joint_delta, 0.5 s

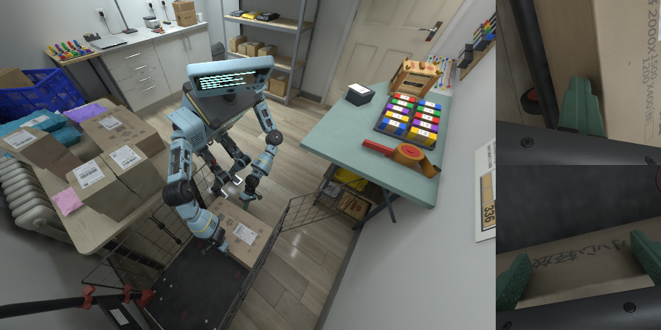R joints -59 136 30 73 105 -30 106, 487 -468 394, -4 -8 -100, -99 -14 5, 104. L joints 91 -6 -109 66 -138 31 -96, 437 -191 403, 18 -55 -82, -25 -83 50, 0. Torso joints 198. Base. Camera 809 -548 1490, -44 46 -77, 74 67 -2

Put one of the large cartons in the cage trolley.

R493502504492504500495499 L497499501495498495498500 B500500500
